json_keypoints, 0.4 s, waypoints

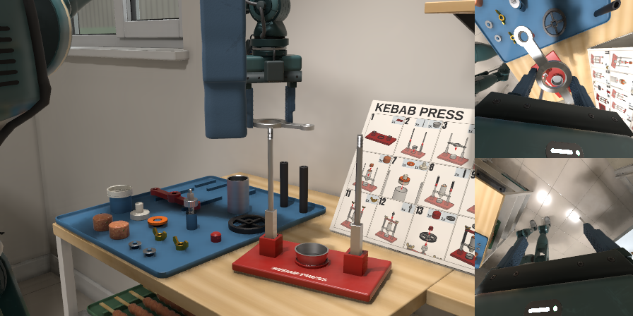R 378 -325 382, 0 0 -100, 0 -100 0, 110. L 464 336 254, -1 0 -100, 99 15 -1, 65. Base. Camera 376 -652 425, 3 97 -24, 100 -3 -2
{"right": {"points": [377.7, -324.7, 502.2, 377.9, -259.9, 382.1, 377.7, -389.9, 382.3]}, "left": {"points": [465.5, 335.8, 374.4, 506.4, 342.6, 254.0, 422.1, 330.2, 254.8]}, "base": [0.0, 0.0, 0.000]}

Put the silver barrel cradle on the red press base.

{"right": {"points": [377.6, -325.1, 502.4, 377.8, -260.1, 382.3, 377.6, -390.1, 382.4]}, "left": {"points": [516.1, 234.1, 450.0, 552.2, 242.5, 329.8, 478.5, 226.7, 330.2]}}
